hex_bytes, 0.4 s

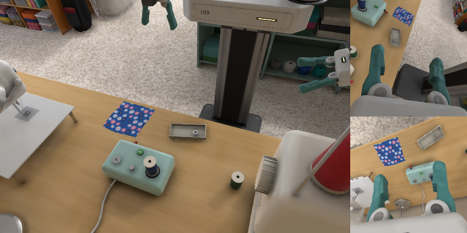R -64 295 600, 0 100 -1, 90 0 -43, 72. L 286 365 433, -87 42 28, 24 -14 96, 72. Camera 665, -5 75 66, 100 7 0

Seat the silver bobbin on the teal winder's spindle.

6E38A19C27BF75BB8B9968027F98027FF800801000
